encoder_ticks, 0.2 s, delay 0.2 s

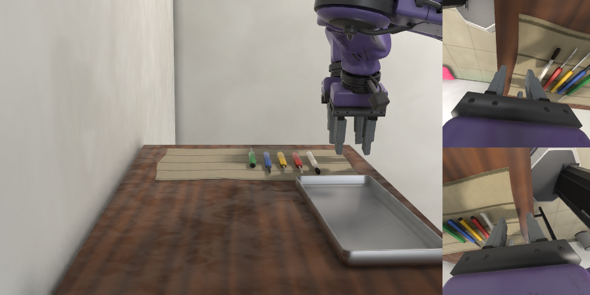R joints 107 58 70 137 -59 -78 -3, 336 -111 45, -4 25 -97, -98 -18 0, 42. L joints 104 26 77 127 -69 -74 42, 324 -31 46, 4 -25 -97, 98 18 0, 41. Torso joints 646. Base. Camera 352 1038 280, 20 -95 -22, -98 -21 0
3268,2709,2844,3606,1374,1158,2016,42,3229,2347,2920,3498,1261,1206,2527,41,646,0,0,2048

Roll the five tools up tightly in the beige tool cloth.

3247,2702,2830,3597,1339,1178,2008,42,3212,2343,2902,3492,1230,1220,2525,41,646,0,0,2048
